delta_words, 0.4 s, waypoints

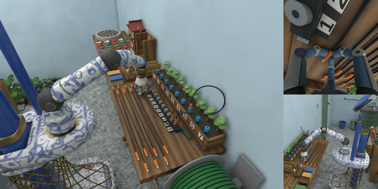R -27 750 997, -4 100 4, -94 -2 -33, 10, tips 0 -16 132, 10 7 131, -9 7 131. Base. Camera 750, -2 61 79, 100 3 0

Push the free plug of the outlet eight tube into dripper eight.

R up 13 tipaway 0 close 10t500519487i480485480m519486481 B500500500
